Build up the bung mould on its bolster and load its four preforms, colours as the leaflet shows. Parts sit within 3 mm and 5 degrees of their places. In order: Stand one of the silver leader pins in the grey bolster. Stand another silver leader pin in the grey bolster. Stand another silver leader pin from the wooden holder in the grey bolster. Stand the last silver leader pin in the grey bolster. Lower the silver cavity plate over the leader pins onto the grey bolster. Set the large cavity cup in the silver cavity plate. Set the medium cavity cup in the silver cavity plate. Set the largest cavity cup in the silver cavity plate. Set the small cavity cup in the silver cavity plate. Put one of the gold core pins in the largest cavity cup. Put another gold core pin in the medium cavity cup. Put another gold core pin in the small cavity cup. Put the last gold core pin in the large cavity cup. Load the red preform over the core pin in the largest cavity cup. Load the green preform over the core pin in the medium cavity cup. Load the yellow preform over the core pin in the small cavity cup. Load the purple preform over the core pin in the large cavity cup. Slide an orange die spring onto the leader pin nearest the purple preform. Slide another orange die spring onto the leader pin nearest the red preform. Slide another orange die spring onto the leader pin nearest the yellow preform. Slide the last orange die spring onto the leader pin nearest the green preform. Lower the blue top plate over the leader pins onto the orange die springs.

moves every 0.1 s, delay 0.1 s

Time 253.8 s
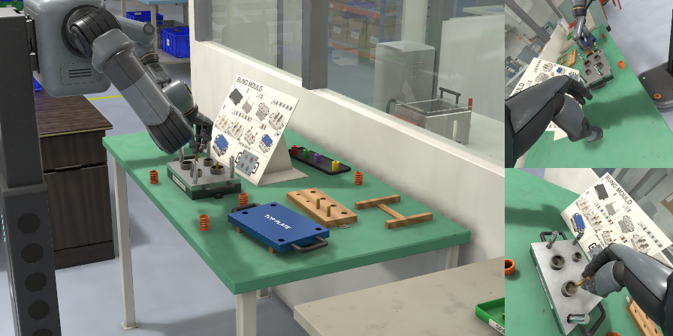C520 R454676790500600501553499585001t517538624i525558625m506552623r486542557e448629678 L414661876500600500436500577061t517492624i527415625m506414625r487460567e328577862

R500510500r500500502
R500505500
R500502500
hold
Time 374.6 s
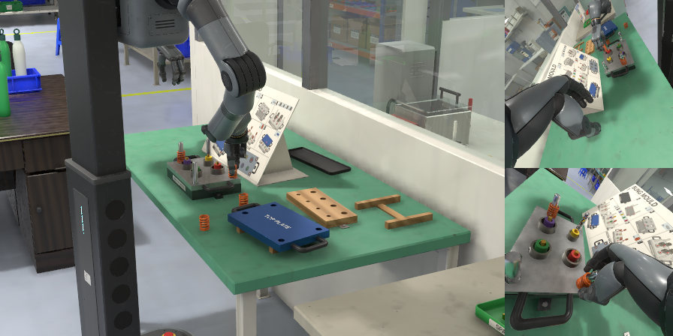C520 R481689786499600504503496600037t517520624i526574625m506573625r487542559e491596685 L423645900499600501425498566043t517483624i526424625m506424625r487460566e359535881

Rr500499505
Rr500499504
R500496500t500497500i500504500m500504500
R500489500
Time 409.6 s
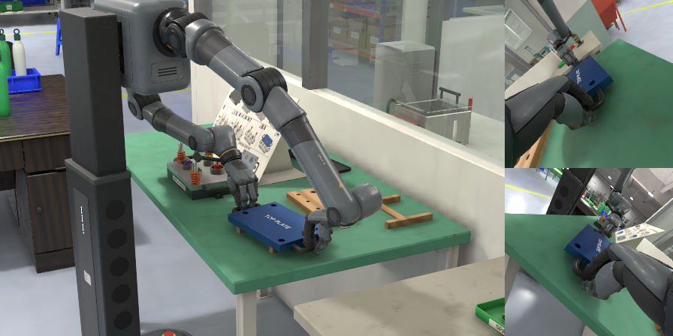C520 R535702670487598518444478580004t517537623i524557624m506558624r487542557e503603676 L490702737512598483445520581004t517460623i525440624m506440624r487458557e410649827

hold
R499496500 L499497501
hold
hold
R499493501e501494500 L499494501e500497500
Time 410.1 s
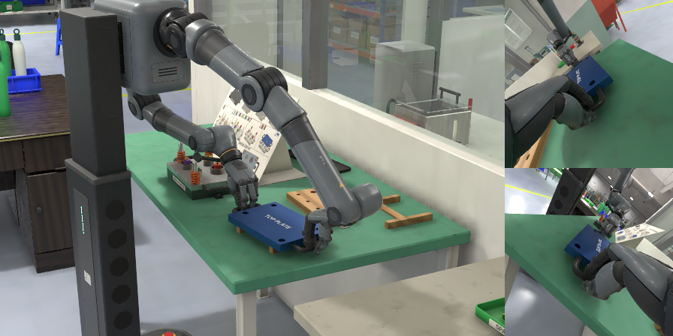C520 R535702670487598518444478580004t516537623i524557624m506558624r487542557e503603676 L490702737512598483445520581004t517460623i525440624m506440624r487458557e410649827

R499487501e501488500 L499488501e500491500
R499479500e500481500 L499480500e500483500
R498473500e500475499 L498473500e500479500
R498465500e501465496 L497465501e500478502
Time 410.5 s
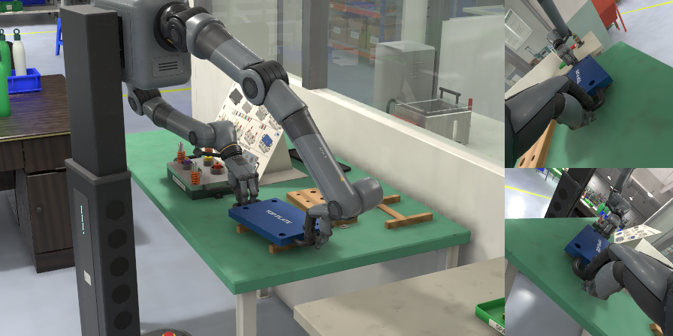C520 R535697670487598518444478580004t516537623i524557624m506558624r487542557e503599676 L490698737511598483445520581004t517460623i525440624m506439624r487458557e410645827

R498466501e501465496 L498466501e500478503
R499470501e501471498 L499470501e501478501
R499475501e500477500 L499476502e500478501
R500474501e500477499 L499475501e500478501
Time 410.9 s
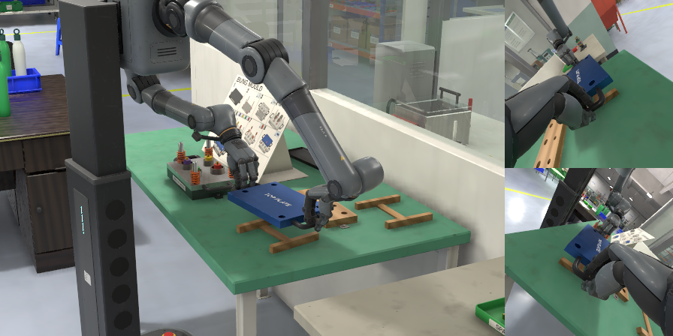C520 R535684670487598517444478580004t516537623i524557624m506558624r487542557e503584675 L490684737511598483445520581004t517460623i525440625m506439624r487458557e410633828

R499474500e500476499 L498474501e500479501
R498475500e500478500 L498475501e500480500
R498476501e500478500 L498477501e500479500
R499475501e500478500 L498476501e500479500
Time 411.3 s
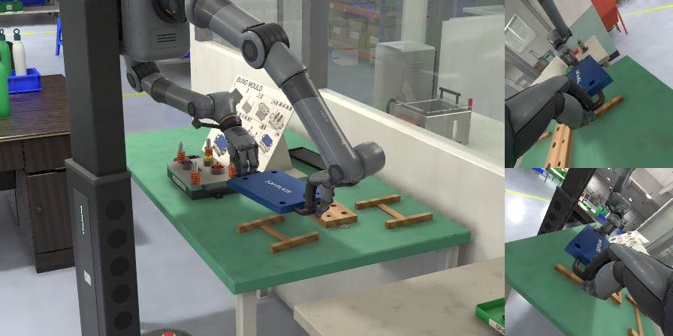C520 R535676670487598518444478580004t516537623i524557624m506558624r487542557e503577675 L490676737511598484445520581004t517460623i525440625m506439624r487458557e410627828

R499478501e500480501 L498478501e500479500
R499484501e500487502 L498484501e499482500
Le500491499
hold
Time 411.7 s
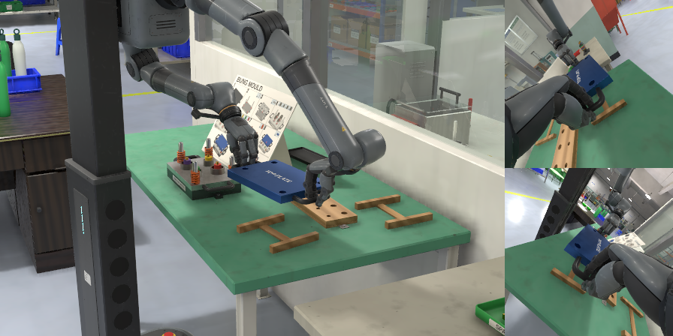C520 R535669670487598518444478580004t516537623i524557624m506558624r487542557e503570676 L490670737511598483445520581004t517460623i525440625m506439624r487458557e410618827

Lt506471486m500514493r500499499
R499494500t506528487r500501499
hold
R498495501 L498495503
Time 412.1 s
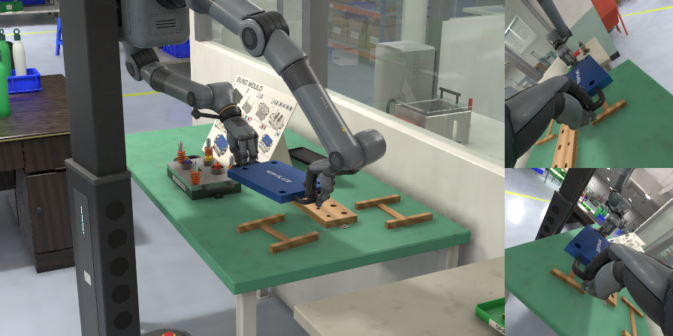C520 R535670670487598518444478580004t517537623i524557624m506558624r486543556e503570676 L490670737511598483445520581004t517460623i525440625m506439624r486457556e409617827

R497495505 L498495506
R497495509500501500500 L497496511
R495495518 L496495520500501500500
R493494525500502500500 L496495529
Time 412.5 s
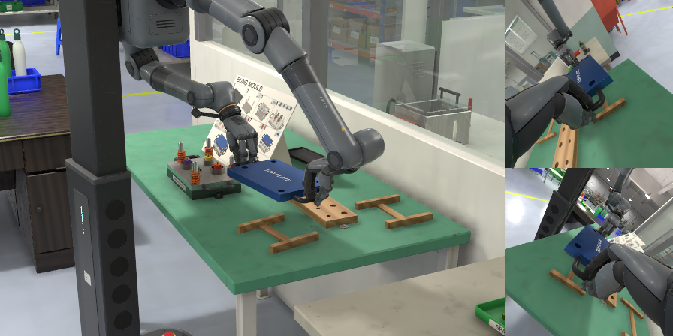C520 R535670672487598518444478580004t517537623i524557624m506558624r486543556e503568675 L489670739511598483445520581004t517460623i525440625m506439624r486457556e409617829

R491493532500502499500 L495496536500502499500
R490493535500502499500 L493496539
R489494537500502500500 L492496540499502500500
R488494535500503500500 L492496539
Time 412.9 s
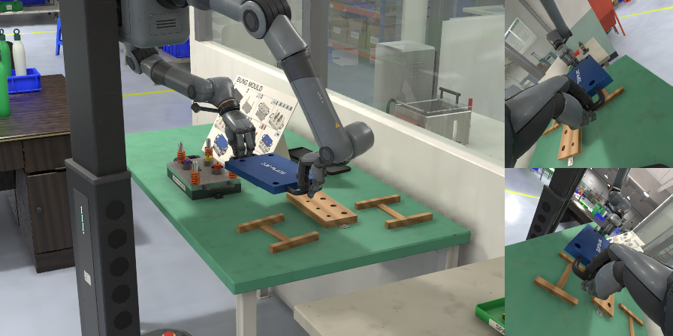C520 R531669686488598518446478581004t517537623i524558624m506558624r486543556e504559673 L488670754512598483447520583004t517460623i525440625m506439624r486457556e407615842

R487495535 L492496539500502500500
R486495534501502499500 L490495538
R484495534501502500500 L488496538500502500500
R483494533500503500500 L487496538
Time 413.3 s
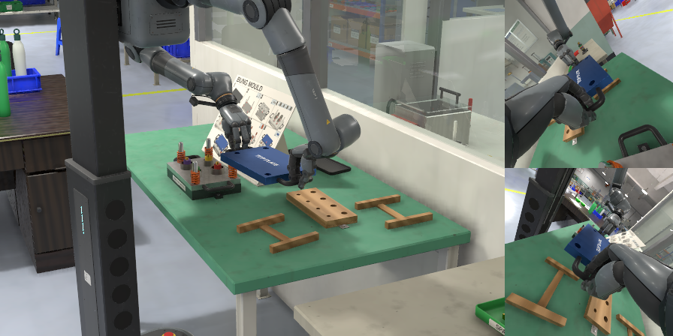C520 R526669701488598518448478583004t517537623i524557624m506558624r486543556e504553672 L484669770511598482450521584004t517460623i525440625m506439624r486457556e404608856

R482494533 L486496538500501500500
R480495533500502500500 L485497537500502500500
R479496532501502500500 L484497536
R479496531501502500500 L482496535500501500500
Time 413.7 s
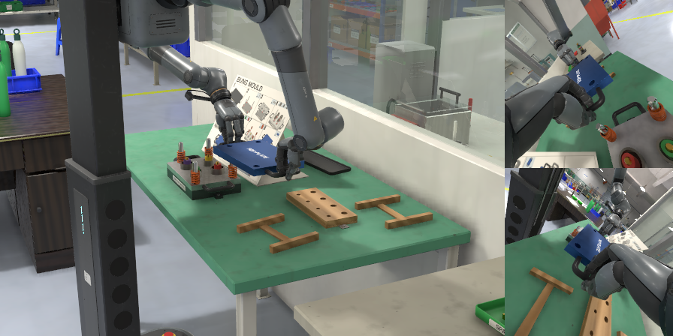C520 R518669715488598518451478584004t517537623i524558624m506558624r486543556e503550671 L479669786511598482452521585004t517460623i525440625m506439624r486457556e401599869

R478496530500502500500 L481496534500501500500
R476495530500502500500 L480497534501501500500
R474496529 L479497534501502500500
R473496529501502500500e503501502 L477497533
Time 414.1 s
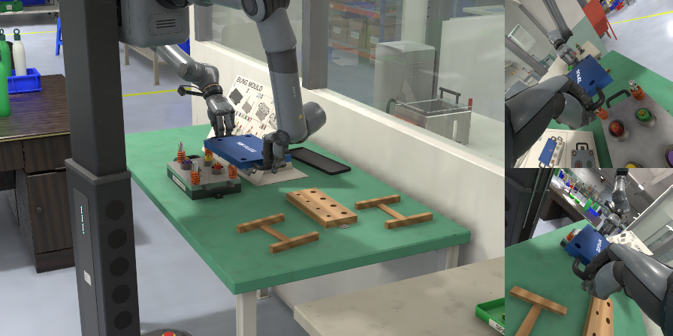C520 R509668729489598519453478585004t517537623i524558624m506558624r486543556e503549671 L471669800510598482454520586004t517460623i525440625m506439624r486457556e396588879

R473496528e502503502 L477497533500501501500
R473496527500502499500e500505500 L475498531500501501500e494468514
R471496526t504528487i499485493 L475497531500501500500e492470511
R471496526500502500500 L473498530500501500500e488475508
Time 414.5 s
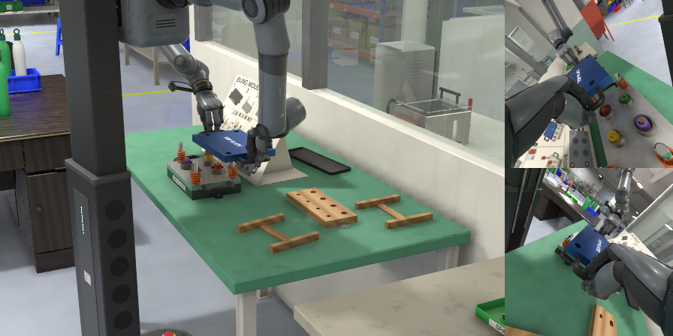C520 R498668741490598519455479586004t517537623i524558624m506558624r486543556e503551671 L461669813510598482456521587004t517460623i525440625m506439624r486457556e393574887

R470496526 L474497531501501500500e482479505
R470497526501502500500 L473497531501502501500e476486501
R471497526 L473497531e473488499
R470497526500501500500 L474498530500501500500e474491497
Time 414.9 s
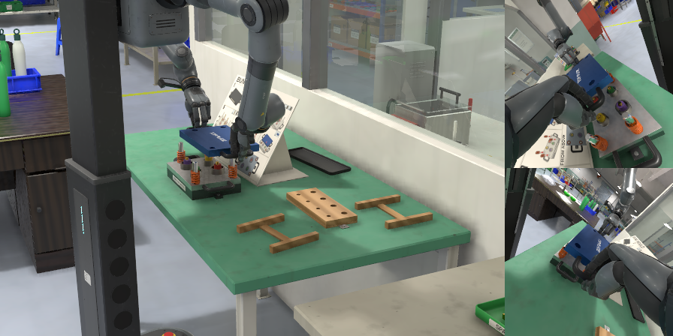C520 R486668753490598520457478587004t517537623i524558624m506558624r486543556e503555671 L451669825509598482458520588004t517460623i525440625m506439624r486457556e386565889

R471497525500501500500 L474498530500501500500e476492496
R473498523500502500500 L476499528500502501500e481491497
R479504518 L481505522e489498497
R486509511 L487510514e495505497
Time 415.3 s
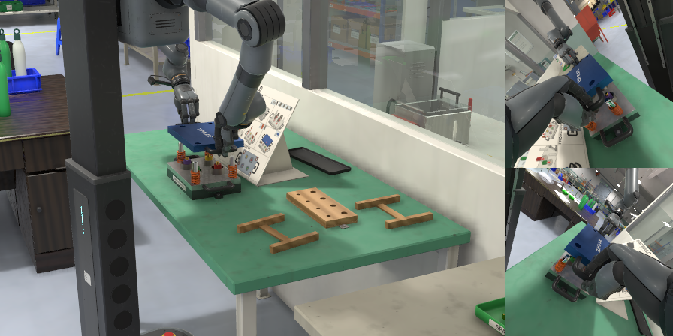C520 R474669763491598519459479588004t517537623i524558624m506558624r486543556e501564672 L441669837509598481460521589004t517460623i525440625m506439624r486457556e375561888

R494508504501500500500 L493509507e499506498
R498504500 L497504503e501503499
Lt505472487m500515492e501501500
R499499498
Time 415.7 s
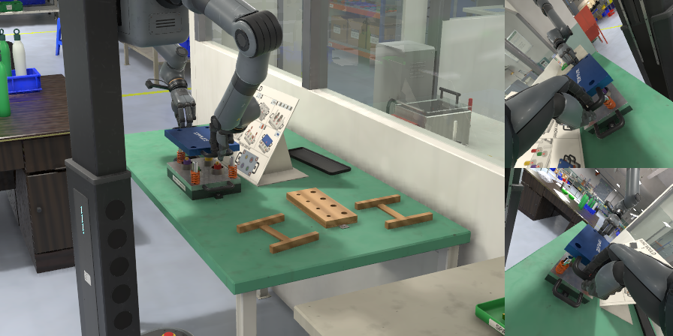C520 R472673766491598519459478588004t517537623i524558624m506558625r486543556e500570673 L439673839509598481460521589004t517460623i525440625m506439624r486457556e374563887

hold
hold
hold
R500499499 L499499502501500499500
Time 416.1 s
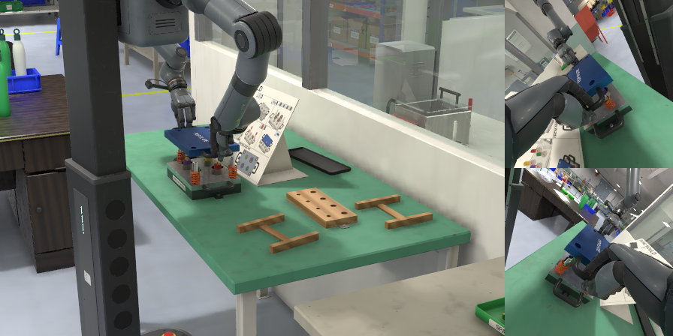C520 R472673766491598520459478588004t517537623i524558624m506558625r486543556e499571673 L439673839509598481460521589004t517460623i525440625m506439624r486457556e374563887

R500500499501500499500 L500500502
R500501499502500499500 L500500502501500499500
R499501499502500499500 L499499502
R499501499 L499500502502500499500
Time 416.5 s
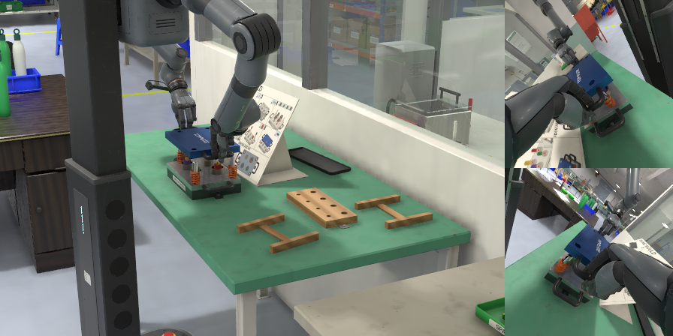C520 R473674766492597521458478588004t517537623i524558624m506558625r486543556e499572673 L439674839510598482460520590004t517460623i525440625m506439624r486457556e374564887

R499502499501500499500 L499501502
R500502499 L499502501
R499502499 L499502501
R499503498 L499502501
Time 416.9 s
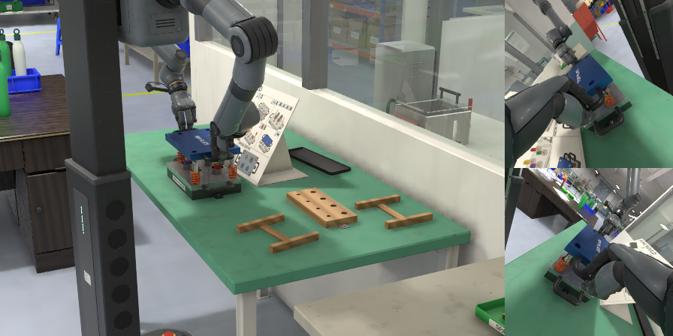C520 R473676766493597522458477588004t517537623i524558624m506558625r486543556e497574673 L440676840511598484461519590004t517460623i525440625m506439624r486457556e375565887

R499503498 L498503501
R499503498 L498503501
R498503499 L498503501
R499503498 L498503501
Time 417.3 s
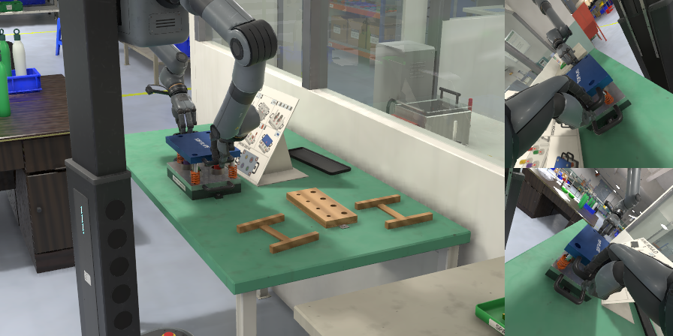C520 R473679766493597522458477588004t517537623i524558624m506558625r486543556e497575673 L440678840511598484461519590004t517460623i525440625m506439624r486457556e375567886

R499502498 L498502501
L499500501
hold
hold
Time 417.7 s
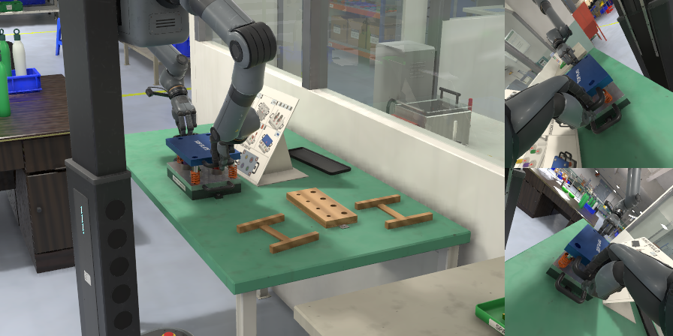C520 R473680766493597522458477588004t517537623i524558624m506558625r486543556e496577674 L440680840511598484461519590004t517460623i525440625m506439624r486457556e375568886

R498498499 L498498501
R498502499 L498502502
R499506499 L498506502
R499508499 L498508501
R499508499 L498508501500499501500
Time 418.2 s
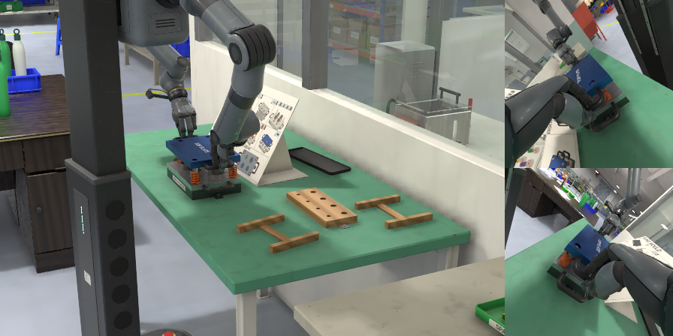C520 R473683766493597522458477588004t517537623i524558624m506558625r486543556e496578674 L440682840511598484461519590004t517460623i525440625m506439624r486457556e376570885

R499507498 L498506501
R498504498 L498504501e504504500
R498502498t505527488i499484493m500484492 L498502501e504503500
R498502498 L498502501e502502500
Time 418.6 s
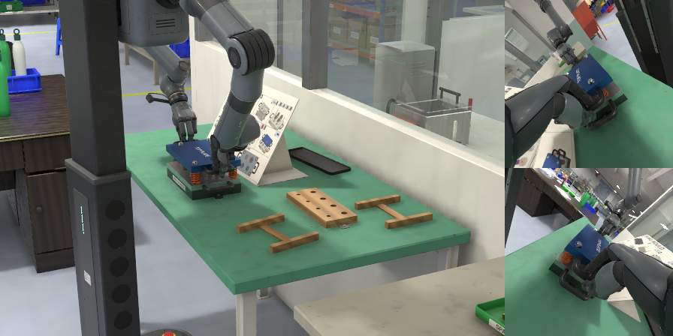C520 R473686766493597522458477588004t517538623i524558624m506558624r486543556e495581676 L440685840511598484460519590003t517459623i525440625m506439624r486457556e377572885

hold
R498501498500500501500 Lt505475487m500516491
R499498499t504522490
Rt504523490i499484494 Lt504478489i499516494
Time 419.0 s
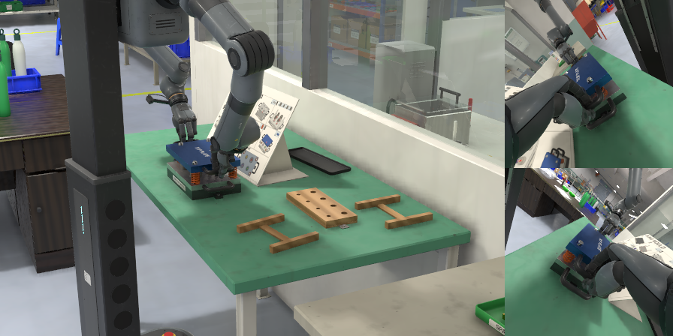C520 R473687766492597522458477588000t517541622i524556623m506554624r486543556e495582676 L440687840511598484460519590000t518456622i525441624m506440624r486457556e377573885

hold
R499499499 L498499500
R499500499 L499500500
Rt504523489i499484493m500487493
hold
